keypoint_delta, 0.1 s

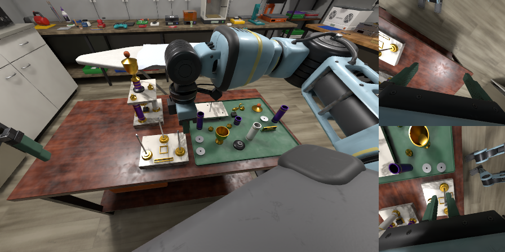R -13 322 275, 1 100 1, 20 1 -98, 21. L -386 262 111, 0 100 0, -90 0 -44, 110. Base. Head -26 49. Camera 507, 0 76 65, 100 0 0

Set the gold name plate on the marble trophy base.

R548505516507501500506500500 L501500500500499501500500501 B500500500
